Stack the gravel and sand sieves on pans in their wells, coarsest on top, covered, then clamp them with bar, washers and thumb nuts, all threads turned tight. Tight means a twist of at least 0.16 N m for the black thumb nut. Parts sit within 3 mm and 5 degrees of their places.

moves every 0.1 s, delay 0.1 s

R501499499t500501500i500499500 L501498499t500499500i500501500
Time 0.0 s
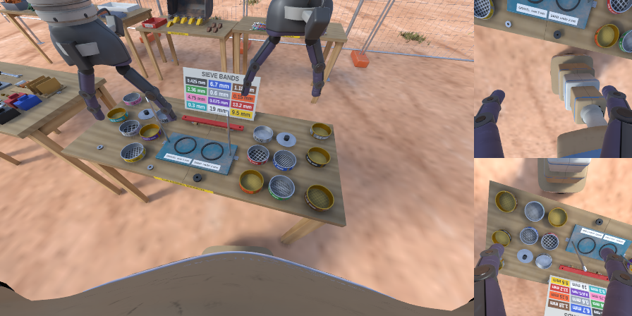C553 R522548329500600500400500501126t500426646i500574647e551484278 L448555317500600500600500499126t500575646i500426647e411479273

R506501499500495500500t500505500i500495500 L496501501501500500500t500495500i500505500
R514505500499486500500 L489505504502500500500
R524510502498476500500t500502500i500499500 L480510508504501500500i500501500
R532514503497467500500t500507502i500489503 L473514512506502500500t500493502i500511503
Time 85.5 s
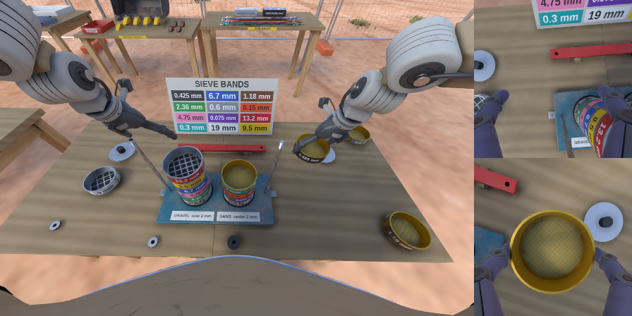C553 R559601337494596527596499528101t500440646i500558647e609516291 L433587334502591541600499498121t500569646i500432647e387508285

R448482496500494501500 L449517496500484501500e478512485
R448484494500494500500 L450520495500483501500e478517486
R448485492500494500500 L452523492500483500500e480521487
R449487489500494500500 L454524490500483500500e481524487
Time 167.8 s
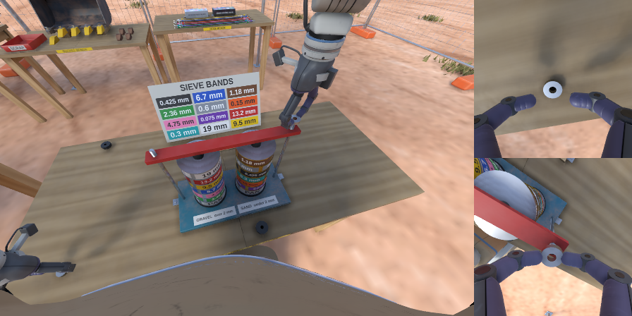C553 R535569329501600501570499571021t500479630i500517631e572487285 L378635254500600499600500509040t500528630i500472630e362536212

hold
hold
hold
R502501498 L501505499
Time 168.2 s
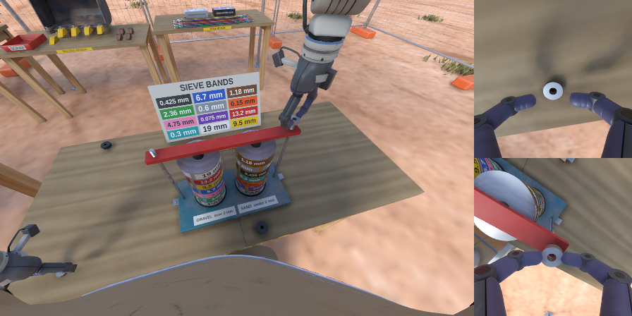C553 R535569329501600501570499571021t500479630i500517631e572487285 L378636254500600499600501510040t500528630i500472630e362536212

R502503497 L501512499
R502504498 L500512500
R501503499 L500508500
R501501499 L501503499
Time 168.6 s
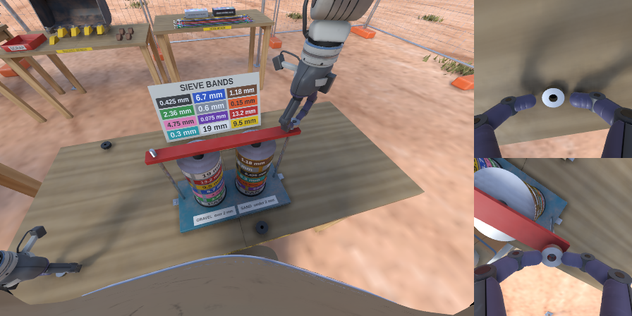C553 R535571329501600501570499571021t500479630i500517631e572487286 L378641254500600499600501510040t500528630i500472630e361537214

hold
hold
hold
R501502499 Li500500501
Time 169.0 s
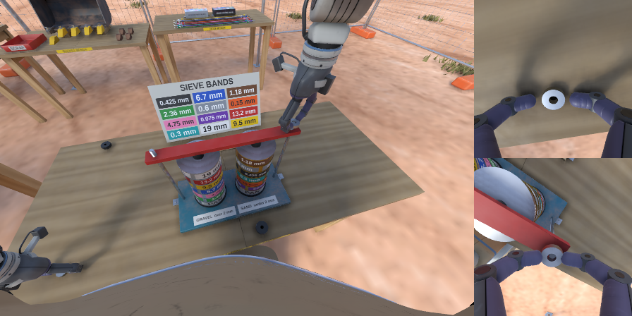C553 R535571329501600501570499571021t500479630i500517631e573488286 L378641254499600499600501509040t500528630i500472630e361537215

R501506499
R501507499
R501505499
R501502499
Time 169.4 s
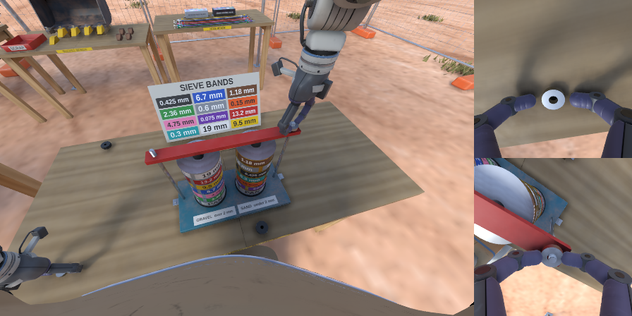C553 R535574329501600501570499571021t500479630i500517631e573489287 L378641254499600499600501509040t500528630i500472630e361537215

R501500498
hold
hold
Rt500503498i500495499 Lt500495501i500505501
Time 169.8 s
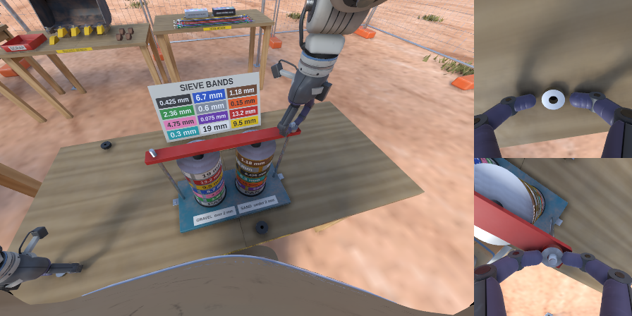C553 R535575329501600501570499571021t500479630i500517631e573489287 L378641254499600499600501509040t500528630i500472630e361537215

Rt500501499i500498499 L501498500i500505500
Rt500499500i500501500 Lt500496500i500505500
Rt500497500i500503499 Lt500498500i500505500
Rt500495500i500505499 Lt500498500i500505500
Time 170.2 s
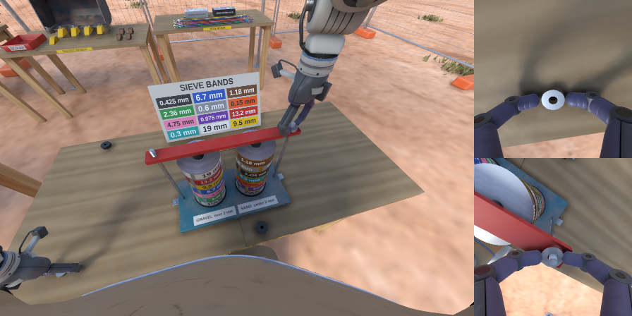C553 R535575329501600501570499571024t500479630i500519631e573489287 L378641254499600499600501510031t500523630i500476631e361537215

Rt500486503i500516501 Lt500498500i500505500
Rt500490501i500513501 Lt500497500i500505500
Rt500492501i500509501 Lt500497500i500505500
Lt500501499i500501499
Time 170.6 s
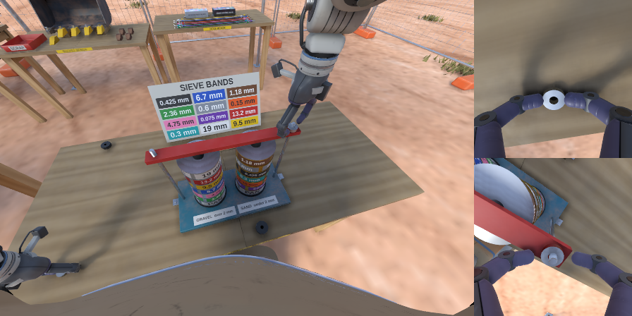C553 R535574329501600501570499571047t500468631i500532632e573489287 L378641254500600499600501509023t500521630i500481631e361537215

Rt500497501 Lt500499499i500504498
Lt500497498i500506497
Li500505498
Lt500495499i500506498
hold
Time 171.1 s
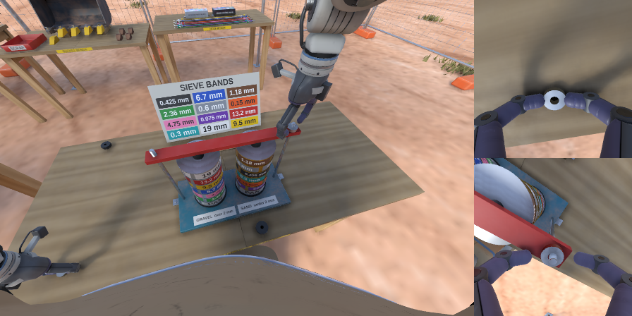C553 R535574329501600501570499571050t500466631i500533632e573489287 L378641254500600499600501510022t500521630i500483630e361537215

R501498499t500499502 L501497500
R502491497 L502492501
R503485493 L505487504
R506493481501500501500t500501500 L511484512500499500500
